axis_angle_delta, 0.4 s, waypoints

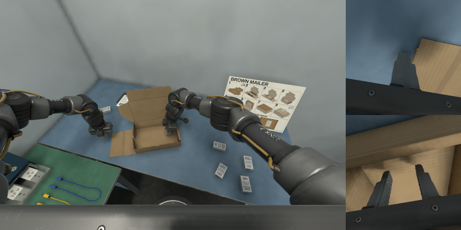R 551 36 41, -5 22 -97, -98 -19 1, 40. L 518 410 30, -1 6 -100, 19 -98 -6, 0. Base. Head 0 52. Camera 125 0 751, 62 0 -79, 0 -100 0

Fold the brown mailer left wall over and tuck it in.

right position: 0.0 0.1 -2.4; rotation: -0.53 -0.83 -0.16 0.1
left position: 0.0 0.0 0.0
base: 0.0 0.0 0.0
